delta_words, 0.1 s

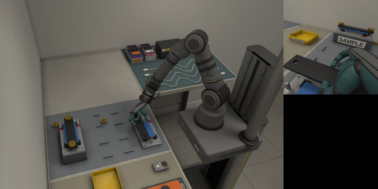R 26 914 858, 19 79 -58, -95 -1 -32, 22, tips 13 15 91, 15 62 92, 5 37 53. Base. Camera 988, 3 64 77, 100 -4 0

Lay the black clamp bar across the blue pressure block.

R right 30 down 8 away 17 tipaway 0 close 15t501513496i501487494m500500500 B500500500
